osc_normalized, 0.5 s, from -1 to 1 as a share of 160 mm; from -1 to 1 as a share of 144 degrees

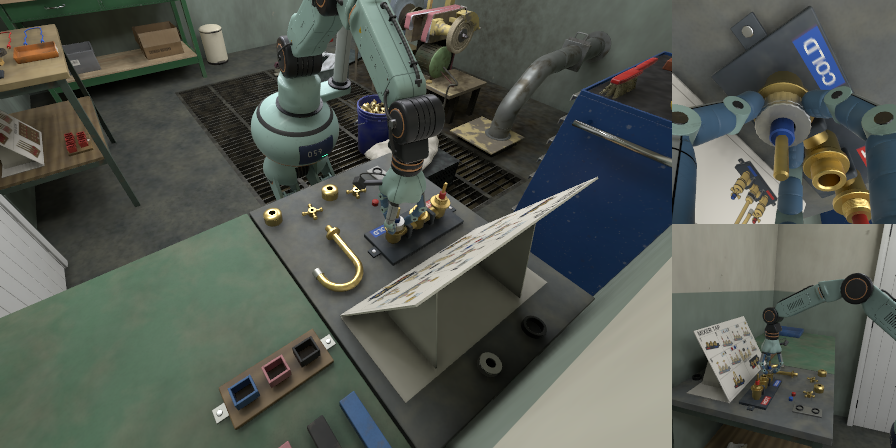R 579 -119 74, 1 0 -100, -45 89 0, 33, tips 0 -24 146, 21 11 146, -18 18 147. Base. Camera 919 -522 600, -57 39 -72, 57 82 0

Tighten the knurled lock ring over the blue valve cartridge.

[0.002, -0.005, -0.003, 0.004, -0.001, -0.444, 0.78, 0.000, -0.013, 0.007, 0.028, 0.018, 0.021, -0.067, -0.040, 0.022, 0.000, 0.002, 0.000]
